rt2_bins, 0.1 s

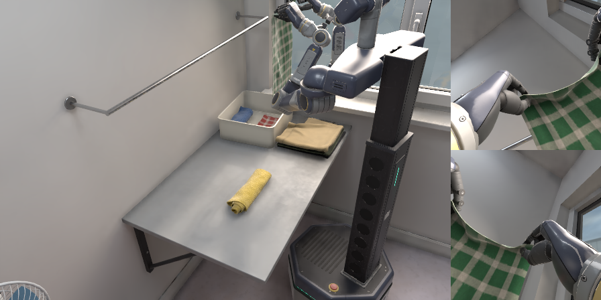R 528 -221 1413, 86 48 -19, 16 10 98, 0, tips 16 42 122, 16 54 124, 7 45 62, -10 43 56, -22 42 51. L 470 -43 1414, 98 11 -19, -19 -1 -98, 0, tips 14 -41 123, 17 -52 124, 6 -45 62, -10 -43 56, -22 -42 51. Base. Camera -543 1229 1808, 62 -55 -56, -70 -71 -7

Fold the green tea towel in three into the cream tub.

0 131 129 117 126 133 130 255 128 128 128 128 128 128 128 128 128 128 128 128 128 128 128 131 129 117 127 134 129 255 128 128 128 128 128 128 128 128 128 128 128 128 128 128 128 128 128 128
